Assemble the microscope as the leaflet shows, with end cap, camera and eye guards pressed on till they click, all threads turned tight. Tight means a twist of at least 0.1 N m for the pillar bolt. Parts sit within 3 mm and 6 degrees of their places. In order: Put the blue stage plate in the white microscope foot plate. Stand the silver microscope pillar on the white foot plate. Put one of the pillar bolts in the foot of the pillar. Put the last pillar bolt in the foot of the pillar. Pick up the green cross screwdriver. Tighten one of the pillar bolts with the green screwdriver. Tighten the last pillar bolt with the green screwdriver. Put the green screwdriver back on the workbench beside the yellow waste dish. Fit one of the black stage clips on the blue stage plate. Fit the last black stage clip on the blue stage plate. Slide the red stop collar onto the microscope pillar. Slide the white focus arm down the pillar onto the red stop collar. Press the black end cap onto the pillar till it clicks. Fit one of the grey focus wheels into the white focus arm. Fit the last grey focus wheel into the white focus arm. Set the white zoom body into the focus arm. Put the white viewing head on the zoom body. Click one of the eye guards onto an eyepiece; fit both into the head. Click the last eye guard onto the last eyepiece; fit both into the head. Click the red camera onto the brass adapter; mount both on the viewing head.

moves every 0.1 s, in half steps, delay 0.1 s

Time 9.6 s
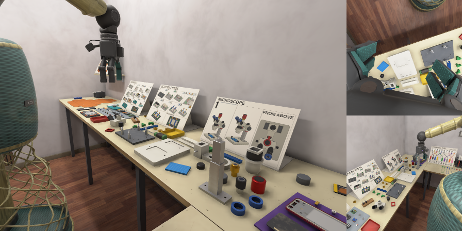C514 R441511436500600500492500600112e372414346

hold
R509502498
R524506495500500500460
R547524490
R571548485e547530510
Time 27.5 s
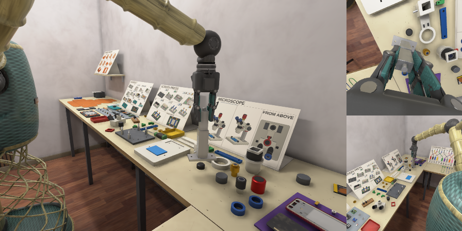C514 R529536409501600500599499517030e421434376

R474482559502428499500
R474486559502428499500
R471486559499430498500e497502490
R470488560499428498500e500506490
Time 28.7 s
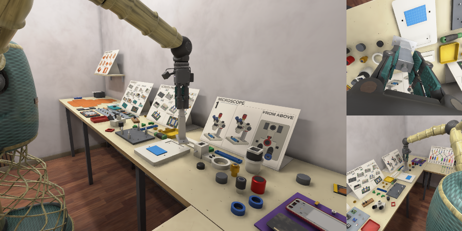C514 R511535449504600501477500597030e422437374

R460520574499434498500e519518516
R466526565499444498500e518516521
R477530542499462498500e516516515
R489528518500484500500
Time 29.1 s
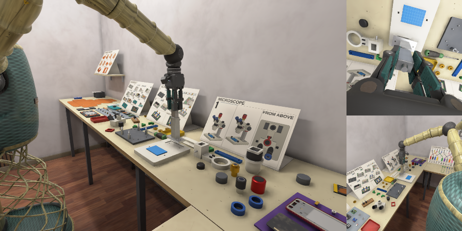C514 R504541463504600501436502577030e426440377

R495516504500496500500
R500504500
hold
R497494502
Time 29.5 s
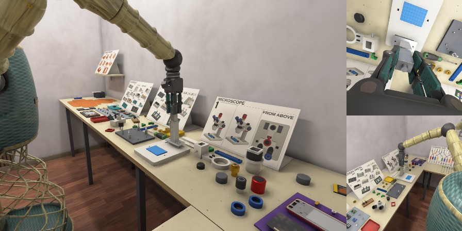C514 R503545464504600501433502574030e427442379

hold
hold
R501502502
R502510503499500498500
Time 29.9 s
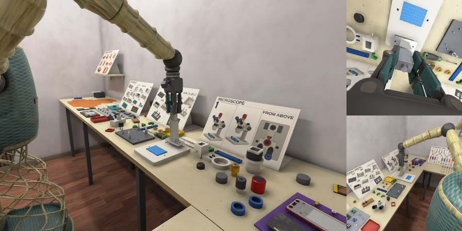C514 R503545464504600501433502575030e427442379

R501516502
R498514501
R493506500
R488498501
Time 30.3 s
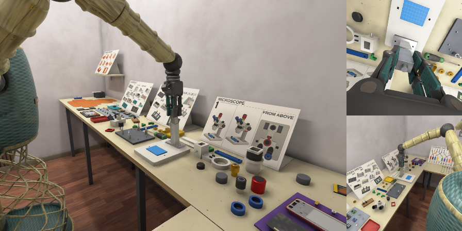C514 R503549465505600501433503575030e428443380

R497498502496500505500
R508502504496498511500
R512504506
R507502502500500503500
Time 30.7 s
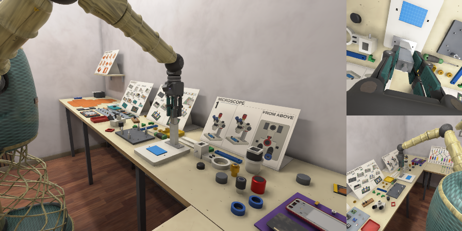C514 R504550465500600499433501574030e430444382

R501498502
hold
R501498502
hold
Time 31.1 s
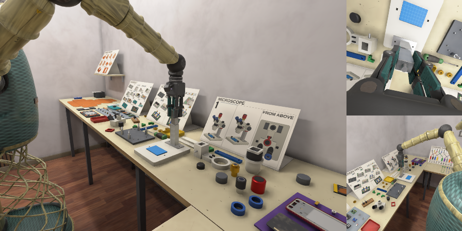C514 R504550465499600499433500574030e431445383

R500500500502500499510
hold
R498498501499500498500
hold
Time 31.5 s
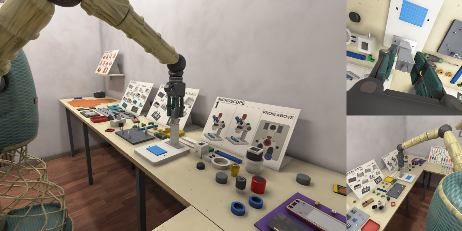C514 R505550465499600500433500574040e431445383

hold
hold
hold
hold
R498476501e496498491
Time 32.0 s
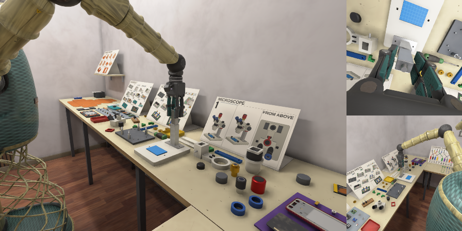C514 R505550465500600499433501574040e431445383

R498456501
R495448504
R490452510500498500500
R470460530500496500500
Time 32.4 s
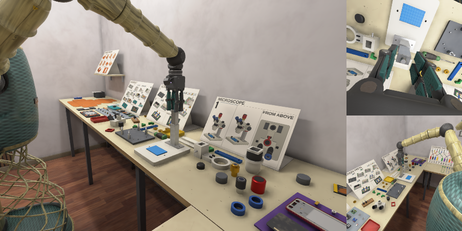C514 R504541466500600499433501574040e429442382

R447470549500494500500e487476512
R429480572502492499500e491476524
R421494586503490500500e493476538
R422512593503490500500e500482550
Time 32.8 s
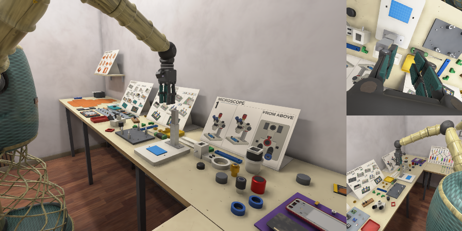C514 R492536478501600500429501571040e426437385

R424526596503488500500e506490558
R429536595502486499500e509498566
R433542594502486499500e511504569
R434544596503486500500e512506573
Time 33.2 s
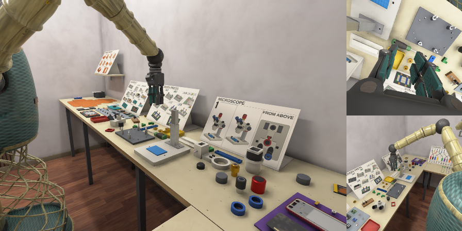C514 R477542498501600501423500564040e427434398

R437542596504486499500e510508577
R434544596504486499500e508510581
R434544596504486499500e506514582
R437544596504486499500e506516585
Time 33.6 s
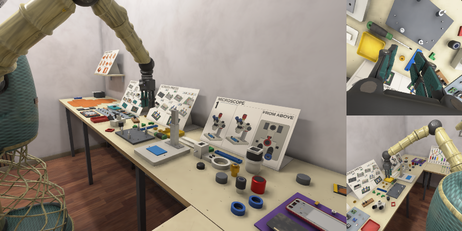C514 R463551519502600503417500556040e429435415

R437546596503486498500e504520589
R439548595503486498500
R437550594504486499500
R437550594503488500500e495528591
